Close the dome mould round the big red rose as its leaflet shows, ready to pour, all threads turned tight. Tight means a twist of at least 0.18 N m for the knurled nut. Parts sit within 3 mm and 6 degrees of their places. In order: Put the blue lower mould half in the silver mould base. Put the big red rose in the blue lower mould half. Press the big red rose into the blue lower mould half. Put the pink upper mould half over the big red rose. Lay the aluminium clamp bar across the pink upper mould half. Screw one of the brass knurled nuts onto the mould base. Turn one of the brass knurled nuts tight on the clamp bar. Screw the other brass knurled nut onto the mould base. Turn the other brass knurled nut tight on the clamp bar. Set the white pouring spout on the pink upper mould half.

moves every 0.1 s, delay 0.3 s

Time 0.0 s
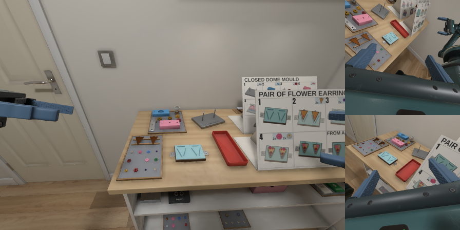C530 R577543301442534574563461567110e619591226 L442534306586538535548466419110e375577253 E497530

hold
R500497500 L500497500
R500491500e500491500 L500491500e500491500
R500483500e499483500 L500483500e500483500
R500477500e501477501 L500477500e500477500
R500475500e503476502 L500475500e499475502
R500477500e502478501 L500477500e499478501
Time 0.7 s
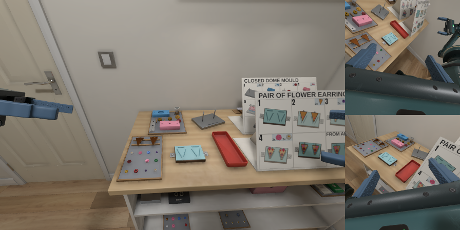C530 R577543301442534574563461567110e620590226 L442533306586538535548466419110e375577253 E497530

R500480500e500480500 L500480500e500480500
R500481500e499481499 L500481500e500481499
R500486500e496485497 L500485500e501485498
R500493500e496492497 Le502492498
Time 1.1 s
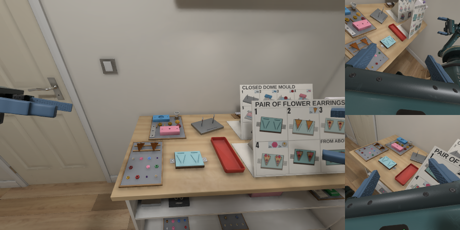C530 R577541301442534574563461567110e620589227 L442532306586538535548466419110e374576254 E497530

hold
R500500500
L500499500
hold
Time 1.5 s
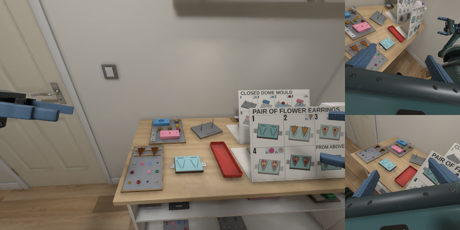C530 R577543301442534574563461567110e619591226 L442534306586538535548466419110e375578253 E497530

hold
B500501496
B500503487
B501505476
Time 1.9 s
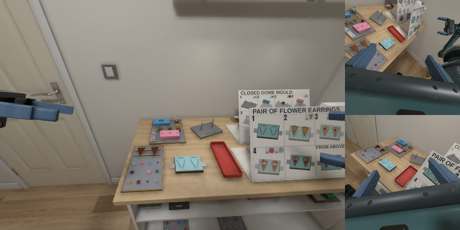C530 R577543301442534574563461567110e619591226 L442534306586538535548466419110e375577253 E497530

B502507467
B502509458
B502511450
B502512442
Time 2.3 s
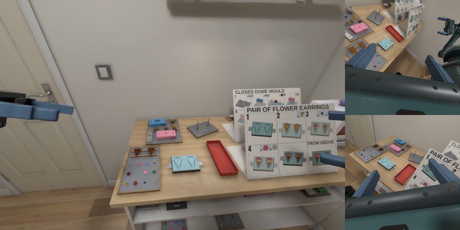C530 R577543301442534574563461567110e619591226 L442534306586538535548466419110e375577253 E497530

B503513435
B503515430
B503516426
B504516423
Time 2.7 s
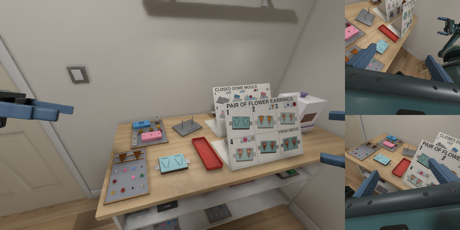C530 R577543301442534574563461567110e619591226 L442534306586538535548466419110e375577253 E497530

B504516420
B504517419
B504517421
B504516423
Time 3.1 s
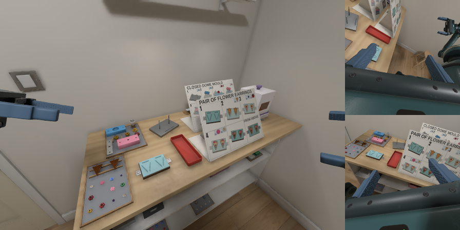C530 R577543301442534574563461567110e619591226 L442534306586538535548466419110e375577253 E497530

B503515426
B503514430
B503514436
B503512443
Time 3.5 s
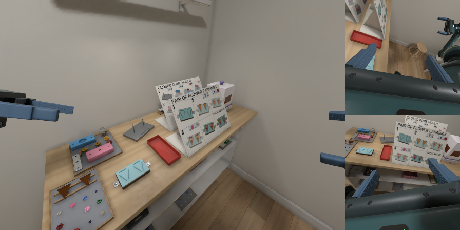C530 R577543301442534574563461567110e619591226 L442534306586538535548466419110e375577253 E497530

B502510450
B501508459
B501507468
B501505478
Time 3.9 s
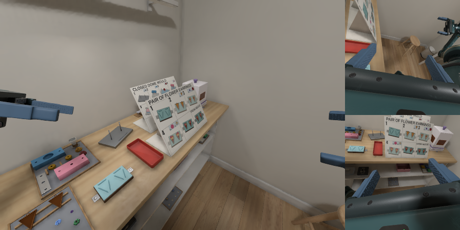C530 R577543301442534574563461567110e619591226 L442534306586538535548466419110e375577253 E497530

B501503488
hold
hold
hold
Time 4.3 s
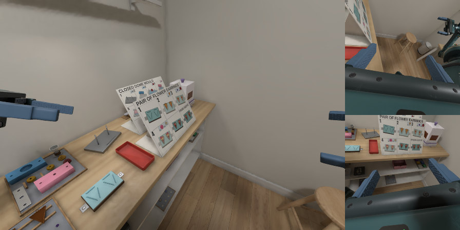C530 R577543301442534574563461567110e619591226 L442534306586538535548466419110e375577253 E497530

hold
E501500
E515500
E543501
E577502
E607503
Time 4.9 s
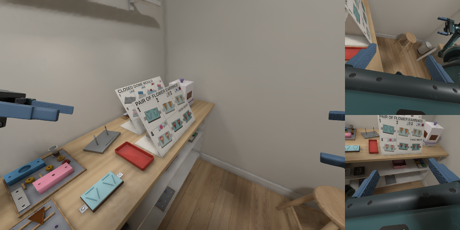C530 R578543300442534574563461567110e619591225 L442534306586538535548466419110e375577254 E497530

E624504
E624504
E608504
E578502
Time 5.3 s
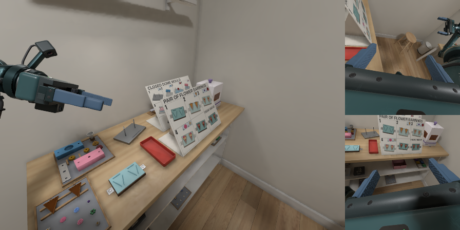C530 R598543270469534589582461543110e612591186 L471533321593538505519466408110e391577293 E516530

hold
hold
hold
hold
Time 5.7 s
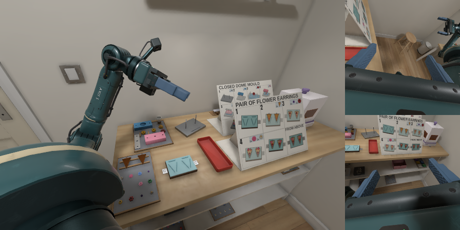C531 R607543224510534594592461504110e584590141 L515533323586538465477466409110e430577333 E542531

hold
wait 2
L492509512501499501462
L484519525502498502500
L478526533504496503500
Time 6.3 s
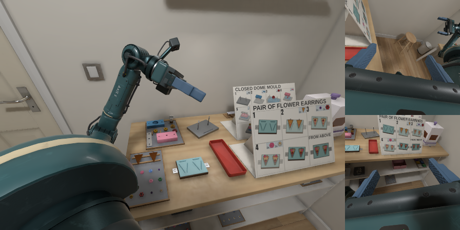C531 R607543220514534593592461500110e581590138 L518533323584538462474466410110e434577336 E544531

L475529537505495505500
L474531539506495506500
L474531540506494506500e492510489
L474531540506494506500e486505489
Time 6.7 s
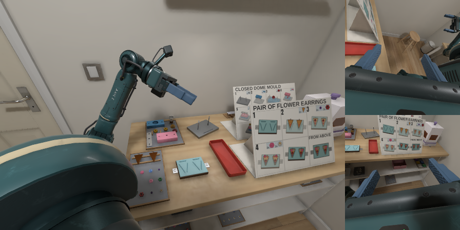C531 R607543220514534593592461500110e581590138 L511541334585542467479469407082e429582330 E544531

L473531540506494506500e480498489
L473531540506494507500e482496491
L473531540506494507500e481492491
L473531540505494507500e484491493
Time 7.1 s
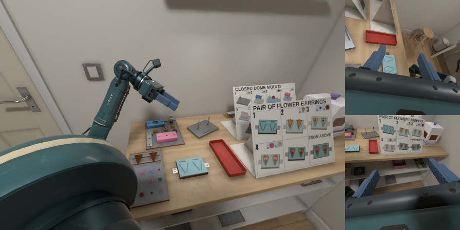C531 R607543220514534593592461500110e581590138 L500555351583551478489476404072e422584325 E544531

L473531540505494507500
L473531539505495507500
L473530539505494507500
L473530540505494507500
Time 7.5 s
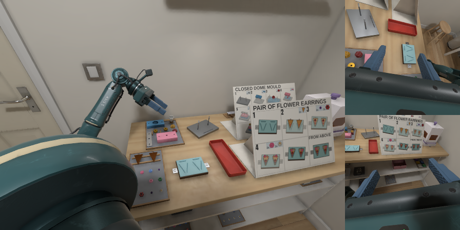C531 R607543220514534593592461500110e581590138 L488568369579560489500483401072e417582322 E544531

L474531540505494507500
L473531539504494508500
L473530539504494508500
L473529540504494507500
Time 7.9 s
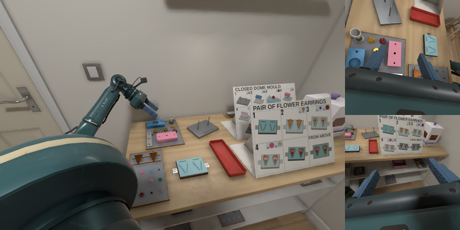C531 R607543220514534593592461500110e581590138 L476582386574568500509490401072e415579323 E544531

L474528539504494507500
L478524533503496506500
L484519525502497503500
L492510515
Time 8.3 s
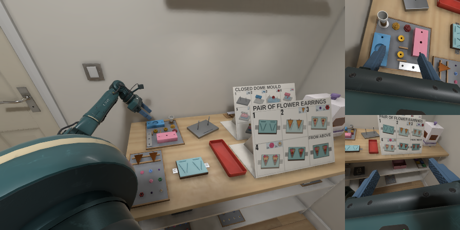C531 R607543220514534593592461500110e581590138 L464595403566575510518497402072e416574327 E544531

L498503506501499501500
L500500501
hold
L502501500
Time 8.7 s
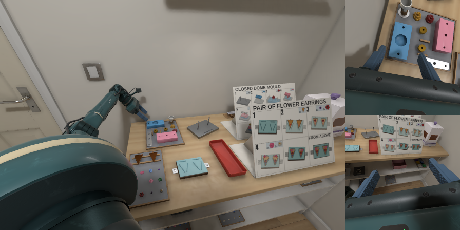C531 R607543220514534593592461500110e581590138 L458601412562577514522500402072e420572330 E544531

L508508503
L515516505
L520521506e516513504
L521523506
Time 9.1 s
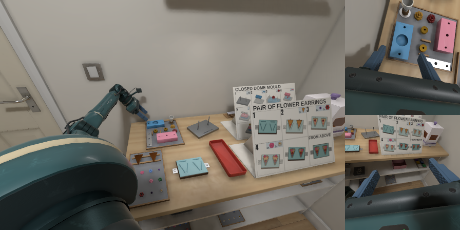C531 R607543220514534593592461500110e581590138 L459602412562577514522500402072e421572331 E544531

L520522505
L516519504
L511515502
L507508501
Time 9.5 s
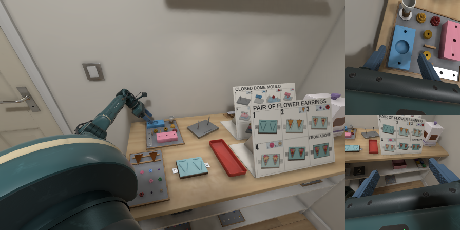C531 R607542220514534593592461500110e581590138 L467611415562577514522500402072e428577333 E544531

L503504501
hold
hold
L499500500501500500473
